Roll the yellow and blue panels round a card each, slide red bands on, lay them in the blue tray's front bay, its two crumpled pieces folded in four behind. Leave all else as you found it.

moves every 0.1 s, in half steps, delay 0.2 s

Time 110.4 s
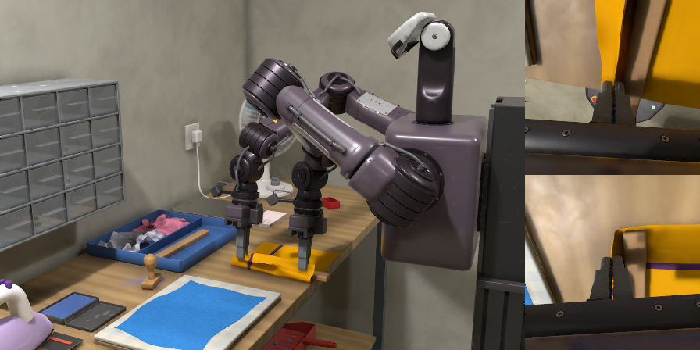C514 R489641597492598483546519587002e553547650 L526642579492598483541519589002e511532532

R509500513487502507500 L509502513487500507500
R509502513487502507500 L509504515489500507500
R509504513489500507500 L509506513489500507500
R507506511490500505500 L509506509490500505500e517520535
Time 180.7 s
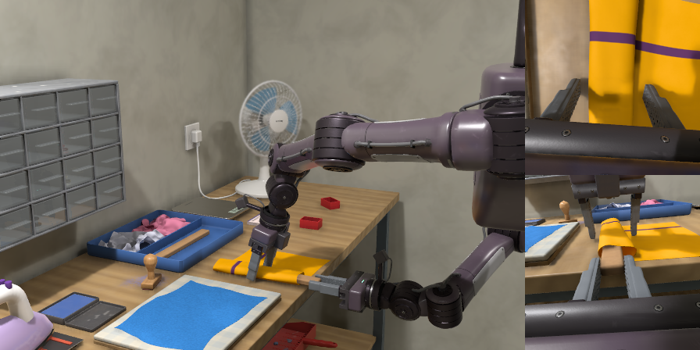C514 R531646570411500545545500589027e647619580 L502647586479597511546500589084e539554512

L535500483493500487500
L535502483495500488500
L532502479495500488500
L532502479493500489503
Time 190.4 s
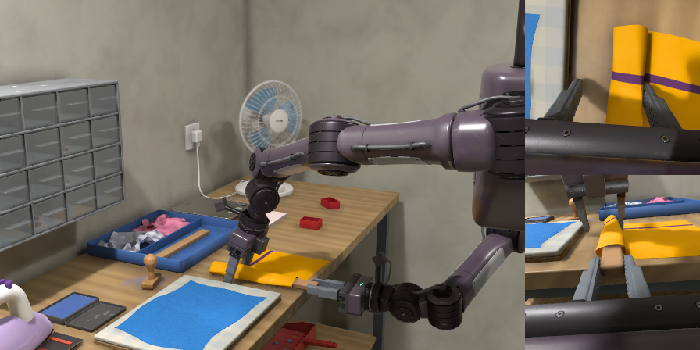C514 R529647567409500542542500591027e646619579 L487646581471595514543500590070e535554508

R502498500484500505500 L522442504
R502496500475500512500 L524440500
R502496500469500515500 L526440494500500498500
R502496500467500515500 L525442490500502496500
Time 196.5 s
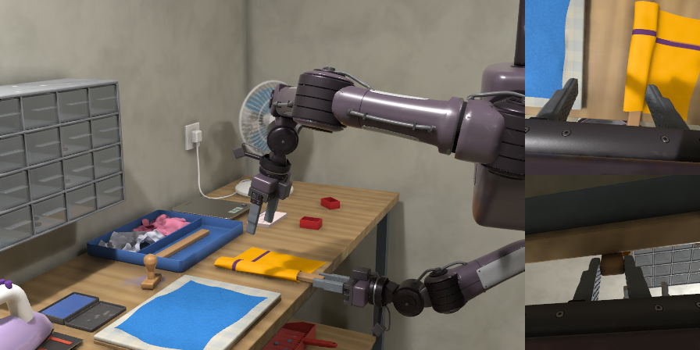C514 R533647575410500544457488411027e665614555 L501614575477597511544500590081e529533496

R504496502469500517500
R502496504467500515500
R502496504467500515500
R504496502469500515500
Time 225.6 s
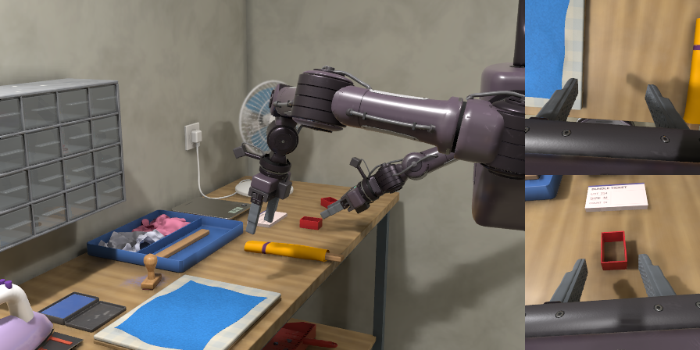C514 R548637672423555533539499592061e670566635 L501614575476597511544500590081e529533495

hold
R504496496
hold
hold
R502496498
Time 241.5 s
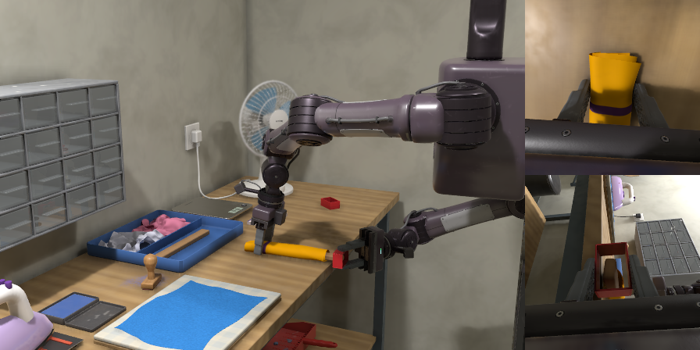C514 R550646604417500444500400500038e670611619 L502648627485599507539500592051e529551556

L502498498500500500497
hold
L502498498502500500497
hold
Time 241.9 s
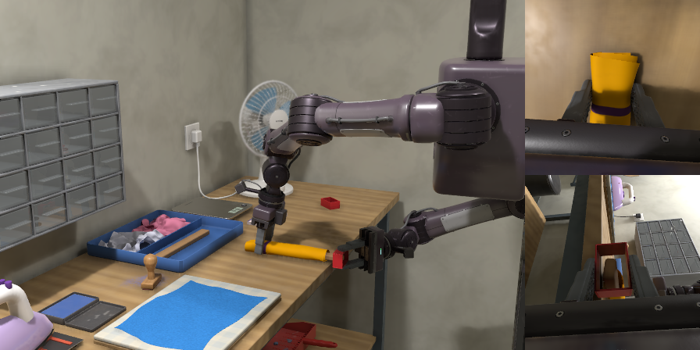C514 R550646604417500444500400500038e670611619 L502648627484599506539500592045e529551556

L500500496500500500497
hold
L502498498500500500497
L502498498
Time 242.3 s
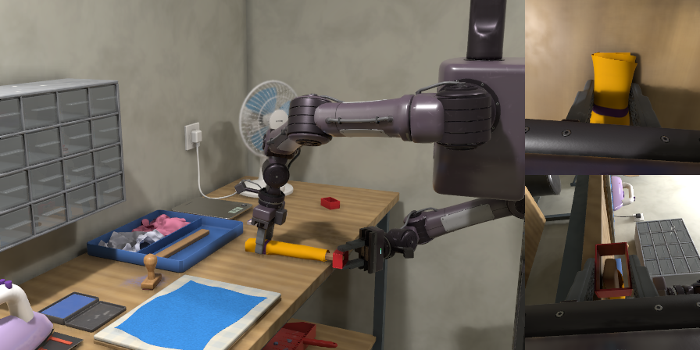C514 R550646604417500444500400500038e670611619 L502648627484598507539500592039e529551556

L502498496500500500497
hold
L502500498500500500497
hold
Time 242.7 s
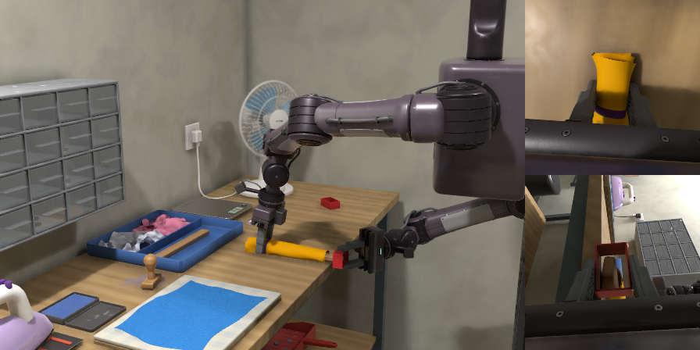C514 R550646604417500444500400500038e670611619 L502648627484598507539500592034e528551556

hold
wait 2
R500500498
R496502498
R496500498 L504498496
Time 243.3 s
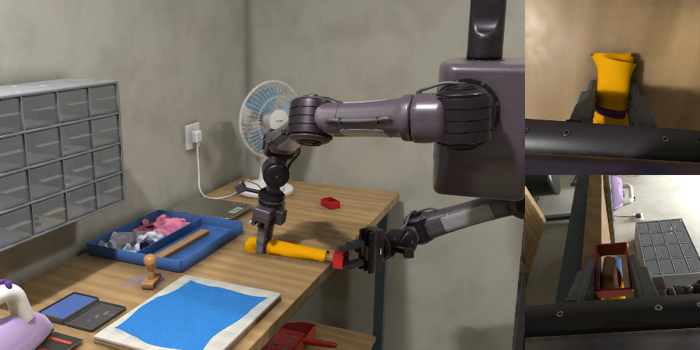C514 R550646604417500444500400500038e670611619 L502648627484599507539500592033e529551556

R498498498 L508498495
L509498493
L511500493
L511500493
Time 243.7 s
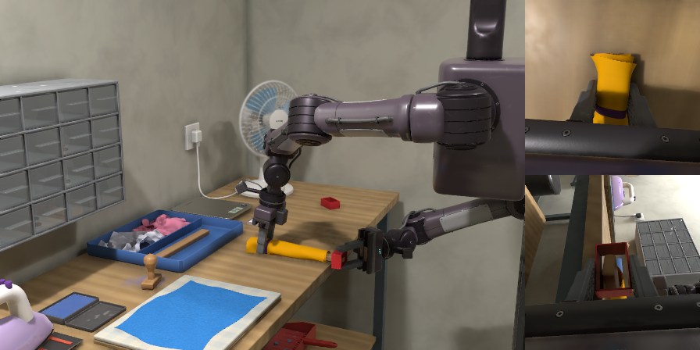C514 R549646605417500444500400500038e670611619 L503648627484599507539500592033e528551555

L513498493
L511498493
L511500493
L511500493
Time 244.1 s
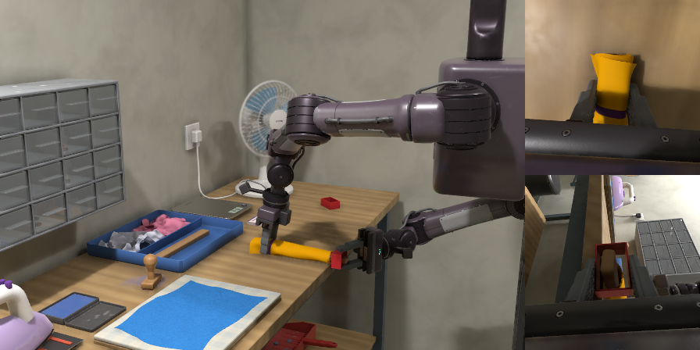C514 R549646604417500444500400500038e670611619 L505648625484598507539500592033e527550554

L513500493
L511498493
L511498493
L511500493
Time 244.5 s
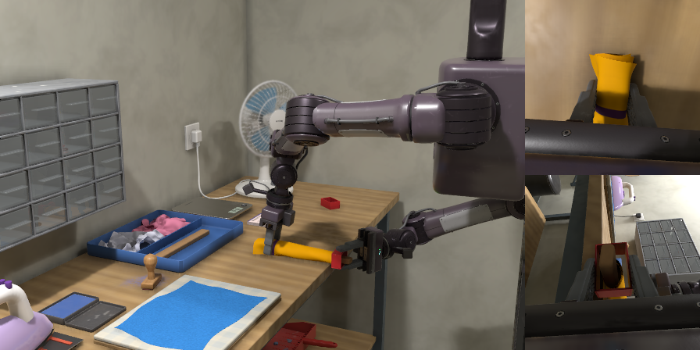C514 R549646604417500444500400500038e670611619 L508648624484599507539500592033e527550552

L511500493
L511500493
L511498493
L511498493
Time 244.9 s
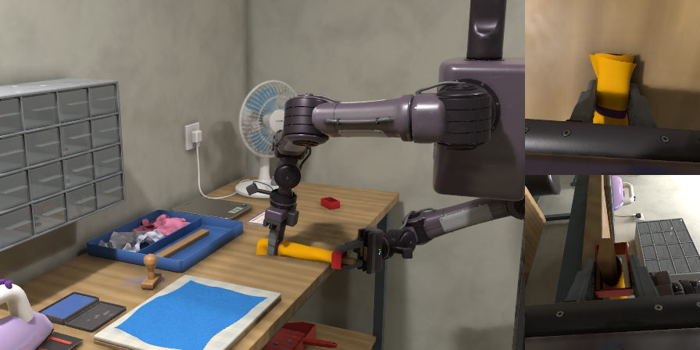C514 R549646604417500444500400500038e670611619 L510648624484598507539500592033e526550551

L511500493
L509500493
hold
hold
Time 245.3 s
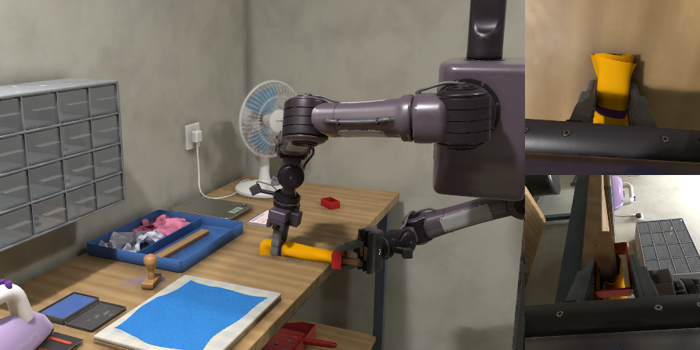C514 R549646604417500444500400500038e670611619 L512648623484598507539500592033e526550550

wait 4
L506498498
R500498498 L510498495
L511500493
L511500493
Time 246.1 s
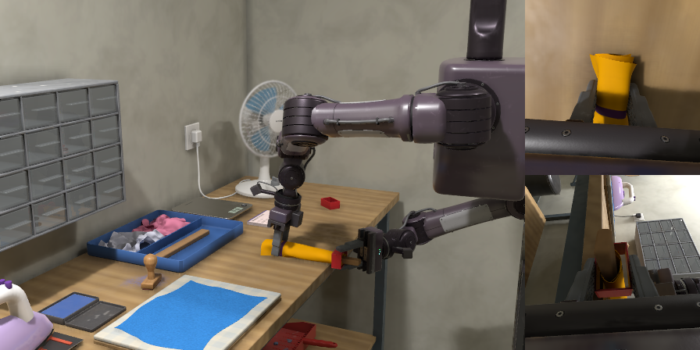C514 R549646604417500444500400500038e670611619 L513648622484599507539500592033e525550550

R502498496 L511498493
L511498493
L511500493
L511500493
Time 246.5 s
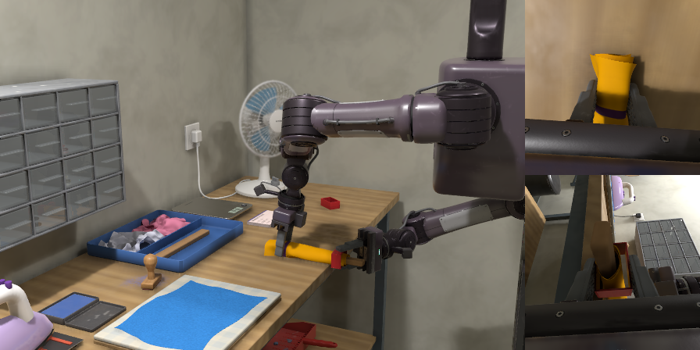C514 R549646604417500444500400500038e670611619 L515648621484599507539500592033e525550549

L511500493
L511498493
L513498493
L513500493
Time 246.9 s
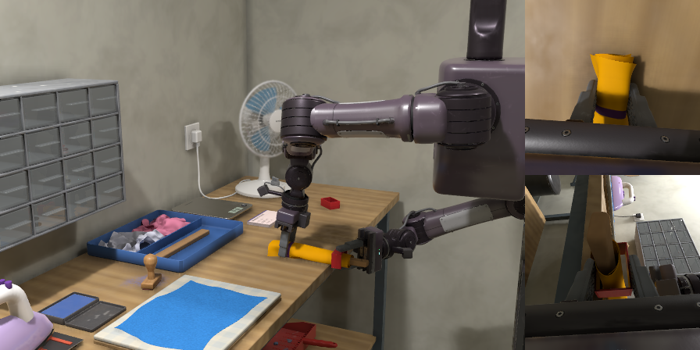C514 R549646604417500444500400500038e670611619 L517648620484598507539500592033e524550548

L511500493
L511500493
L511500493
L511500493e500494502
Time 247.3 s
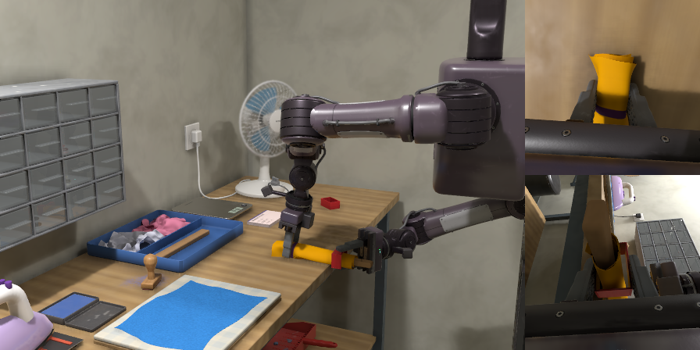C514 R549646604417500444500400500038e670611619 L520648619484598507539500592033e524550547

L511498493
L512498495
L510500495
L511500493
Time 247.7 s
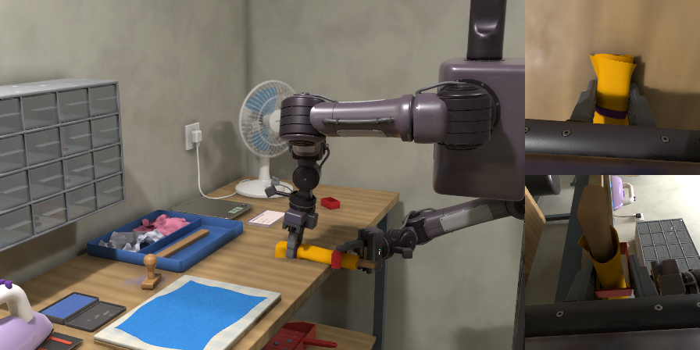C514 R549646604417500444500400500038e670611619 L522648618484599507539500592033e524549547

L513498493
L511498493
L511500493
L511500493
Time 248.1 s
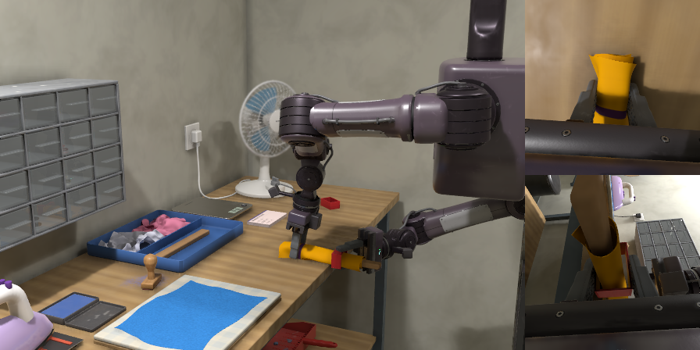C514 R549646604417500444500400500038e670611619 L524648617484599507539500592033e524549546

L511498493
L511498493
L512500495
L512500495
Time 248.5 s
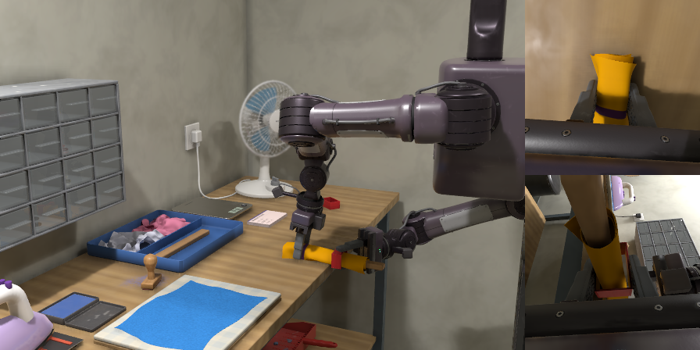C514 R549646604417500444500400500038e670611619 L527648616484598507539500592033e524549546

L513500493
L511500493
L511500493
L511498493
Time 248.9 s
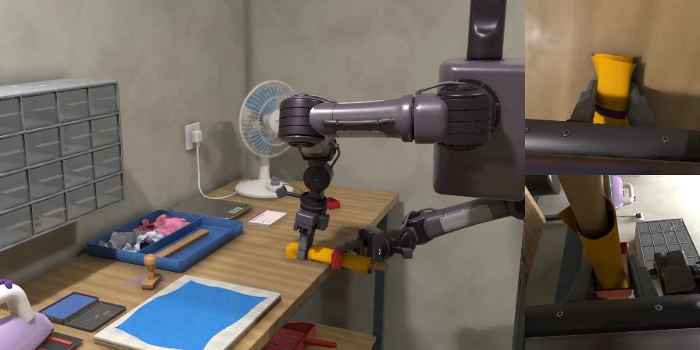C514 R549646604417500444500400500038e670611619 L529648615484598507539500592033e523550546

L511498493
L511500493
L511500493
L511500493
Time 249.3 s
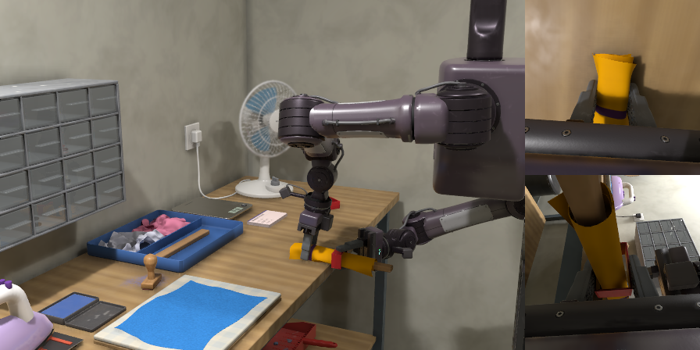C514 R549646604417500444500400500038e670611619 L531648614484598507539500592033e523550545

L512500495
hold
L504498498
hold
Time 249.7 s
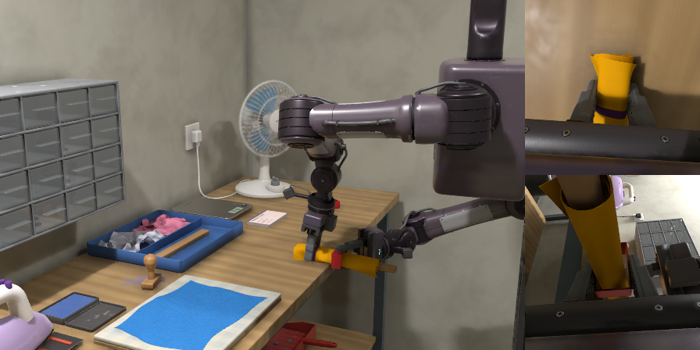C514 R549646604417500444500400500038e670611619 L533648614484598507539500592033e523550545

hold
hold
L500500498500500500495
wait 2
L502500498500500500504
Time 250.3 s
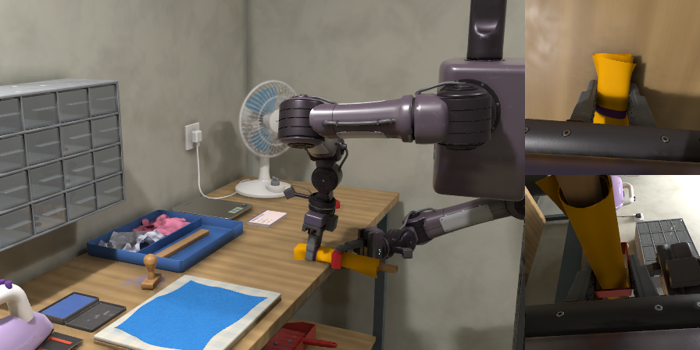C514 R549646604417500444500400500038e670611619 L533648614484599507539500592032e523550545

hold
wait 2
R500498500500500500528
hold
hold
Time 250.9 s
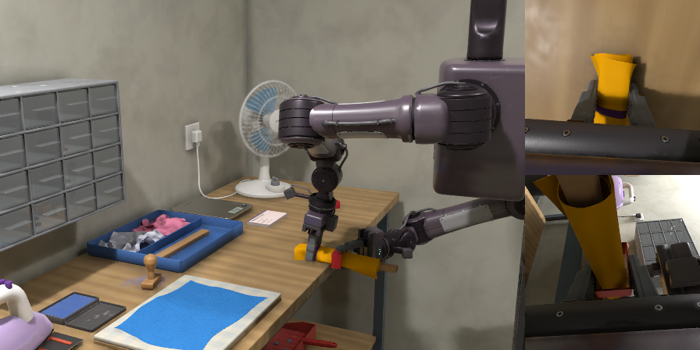C514 R549646604417500444500400500038e670611619 L533648613484599507539500592032e523550545

R502500498
hold
hold
hold
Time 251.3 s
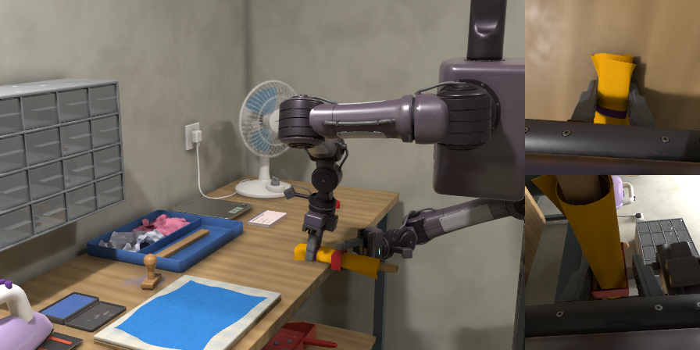C514 R549646604417500444500400500061e670611619 L533648613484599507539500592032e523550545

hold
hold
hold
hold
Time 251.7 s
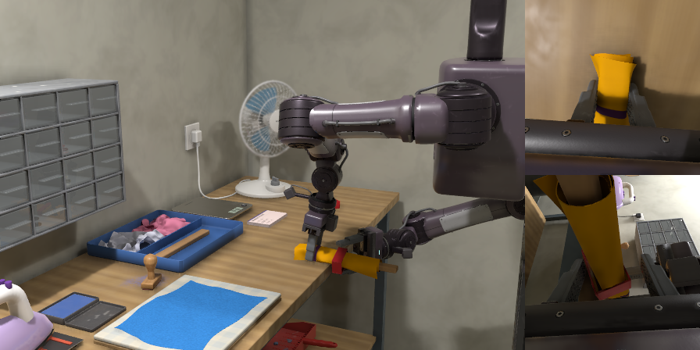C514 R549646604417500444500400500066e670611619 L533648613484599507539500592032e523550545

R510498503
R521498510
R538498523
R553498534
R558488543502500498500
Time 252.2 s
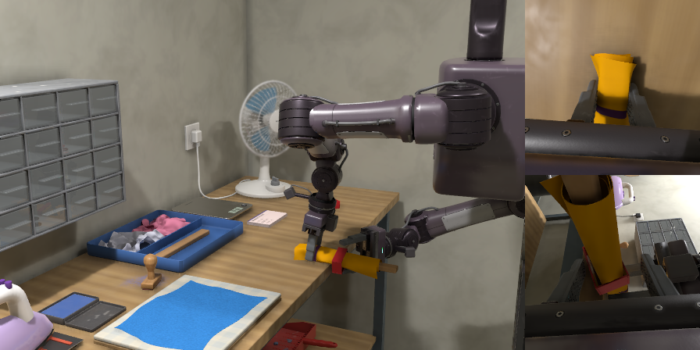C514 R554646607417500445500400500066e673610620 L533648613484599507539500592032e523550545

R555474552505500494500
R543456557509500487500
R529444558511500483500
R523438558511500483500
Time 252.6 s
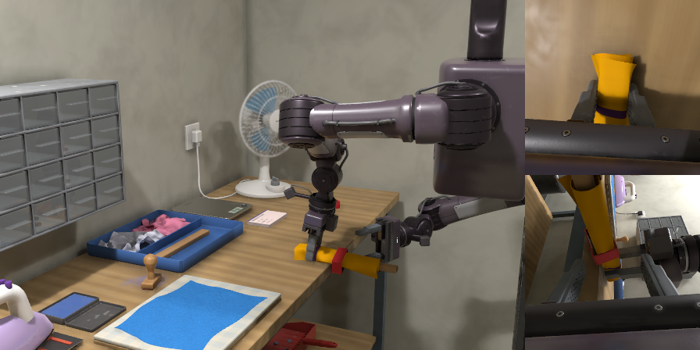C514 R565640619417507445494400496066e682604624 L534648614484599507539500592032e523550545

R519436559511500483500 L500498498
R507434560511506483500 L502490498
R495434559511512483500 L502478498
R487432557509516483500 L500460496
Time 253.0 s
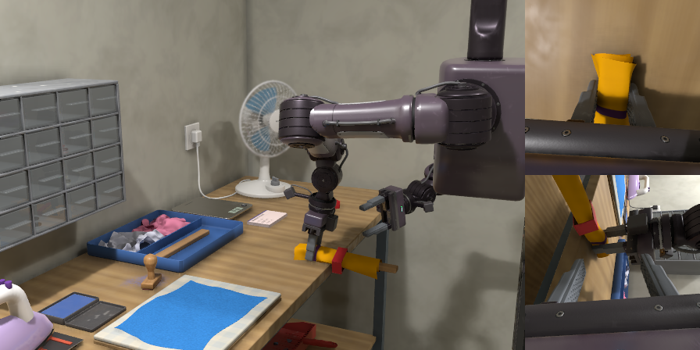C514 R568627633418523447480403488066e687599629 L534648614484599507540500592032e523550545

R483432560508518481500 L496444496500498500500
R483432560508518481500 L487442491500490500500
R485432559509518483500 L473446486500480500500
R486438553509516485500 L462452481500474500500e501430492
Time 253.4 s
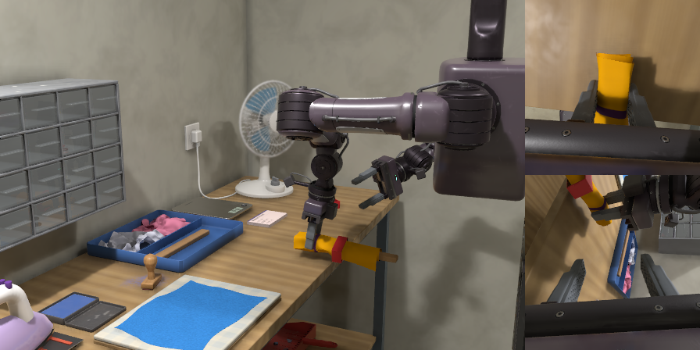C514 R565612646417538460465408485066e686599637 L532637613484598506536500593032e522544543

R488446545507514485500 L456454480500472500500e506418496
R493462531505510490500 L454454478500470500500e505440490
R496476518503506494500 L454456478500468500500e507448489
R499488506 L454456478500470500500e509448489
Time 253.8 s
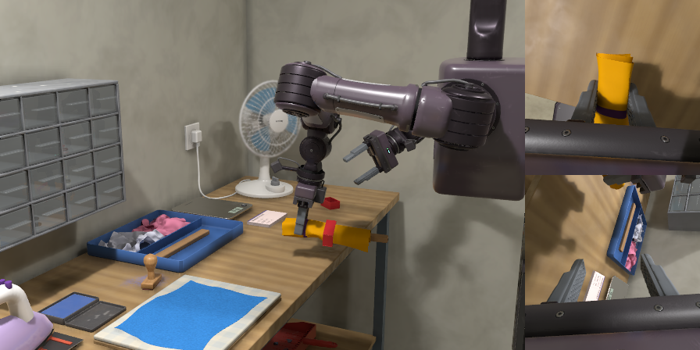C514 R562601657418549471454413484066e681597651 L523627609483598503516500599032e522531540

L454456476500470500500e507462487
L456458476500470500500e507466489
L456462478500470500500e507470493
L458472477500470500500e503484494
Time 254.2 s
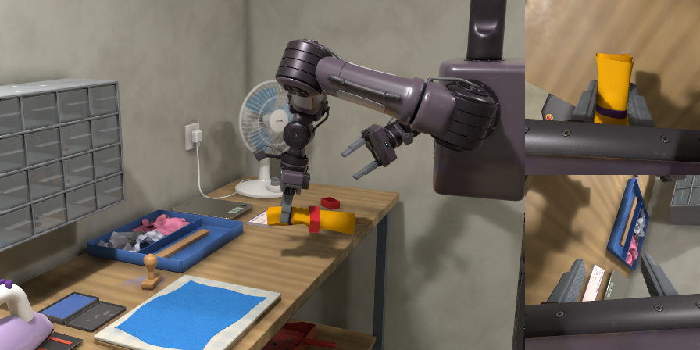C514 R562599658418550472453413484066e680596653 L513618604483598499493500600032e524521537

L460482475500468500500
R500498498 L462484473500468500500
L462484475500470500500e502494498
L462484475500470500500e508482503
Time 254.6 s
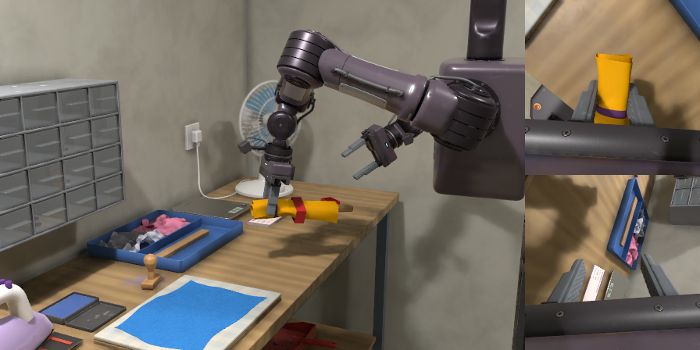C514 R562599658418550472453413484066e680596653 L503613600484599495469500595032e524519534

L462484475500470500500e506488503
L462484475500470500500
L462484473500470500500
L462484473500470500500
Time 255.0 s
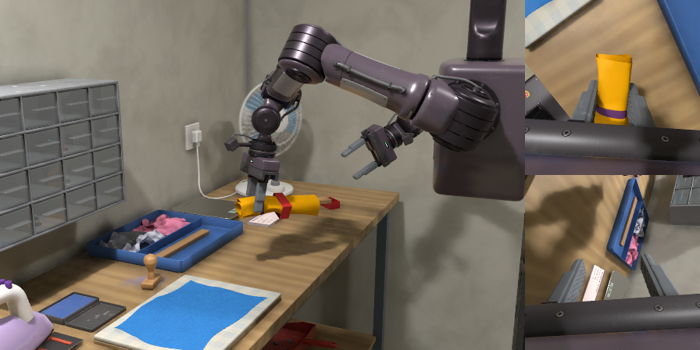C514 R562599658418550472453413484066e680597653 L495610595485599491448500586031e525516534

L462486475500470502500e503496508
L462486475500470500500e507490513
L462482477500470500500e505496514
L462482475500470502500e501504512
